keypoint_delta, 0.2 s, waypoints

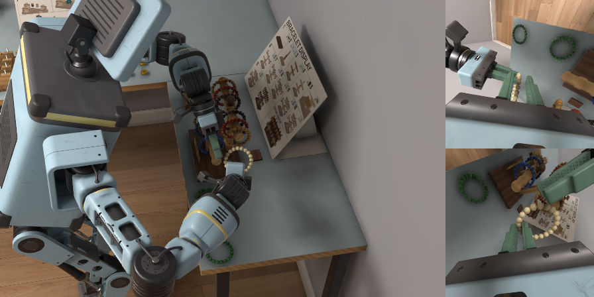R 58 1302 1092, 10 58 80, 4 -81 58, 11. L 2 1255 1129, 30 79 -54, -7 58 81, 25. Base. Camera 1481, 1 74 67, 100 -1 0

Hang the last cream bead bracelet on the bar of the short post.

R500499500500497502500506496 L499499499502501502501502502 B500500500
